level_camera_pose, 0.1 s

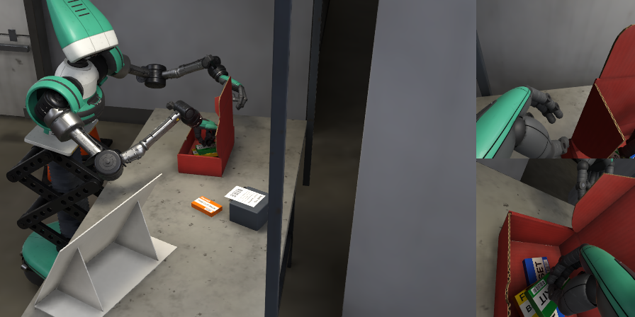R -125 1229 2132, 2 100 3, 71 -3 71, 0, tips 15 43 121, 22 54 123, 6 57 123, -10 41 64, -21 39 58. L -20 1138 2275, -5 70 -71, -98 11 18, 29, tips 15 -25 124, 24 -68 125, 6 -69 125, -10 -40 66, -21 -39 59. Base. Camera 2071, 0 52 85, 100 0 0
R469807783502600503571497571000t500500500i500500500m500500500r500500500l500500500 L495785819495570429402511518029t500500500i500500500m500500500r500500500l500500500 B500500500

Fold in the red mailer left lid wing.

R469812782500600502571499571012t500490503i501505502m500504502 L496785819494570429402510518028m500499500
